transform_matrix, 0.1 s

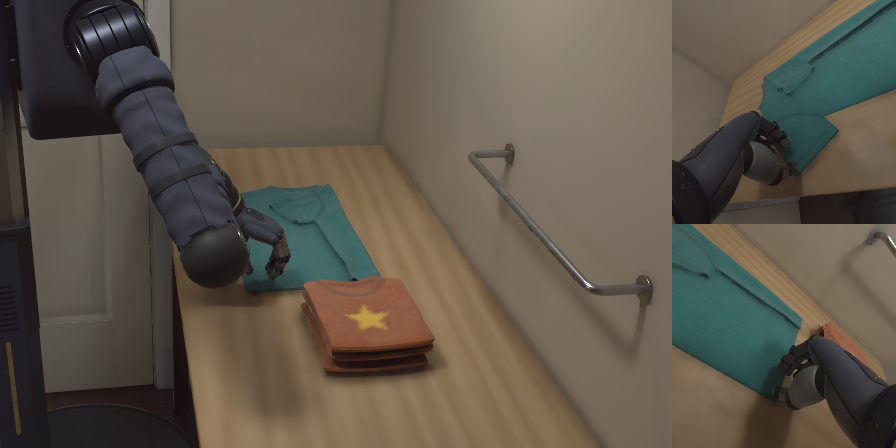R 323 -157 41, 3 0 -100, 98 -17 3, 22, tips 15 28 125, 21 65 125, 4 65 125, -13 66 122, -28 68 109. L 290 164 41, 2 0 -100, -100 -9 -2, 22, tips 15 -28 125, 21 -65 125, 4 -65 126, -12 -66 122, -28 -68 109. Camera -159 -1481 864, 38 80 -46, 92 -39 7
right matrix: 0.173 0.985 0.025 0.323 0.985 -0.173 -0.002 -0.157 0.002 0.025 -1.000 0.041; gripper: 0.022; thumb: 0.015 0.028 0.125; index: 0.021 0.065 0.125; middle: 0.004 0.065 0.125; ring: -0.013 0.066 0.122; little: -0.028 0.068 0.109
left matrix: 0.086 -0.996 0.022 0.290 -0.996 -0.086 -0.004 0.164 0.006 -0.021 -1.000 0.041; gripper: 0.022; thumb: 0.015 -0.028 0.125; index: 0.021 -0.065 0.125; middle: 0.004 -0.065 0.126; ring: -0.012 -0.066 0.122; little: -0.028 -0.068 0.109

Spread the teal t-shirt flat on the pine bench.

right matrix: 0.173 0.985 0.025 0.322 0.985 -0.173 -0.001 -0.157 0.003 0.025 -1.000 0.036; ring: -0.013 0.065 0.122
left matrix: 0.086 -0.996 0.022 0.290 -0.996 -0.086 -0.005 0.164 0.006 -0.022 -1.000 0.035; gripper: 0.021; thumb: 0.015 -0.029 0.124
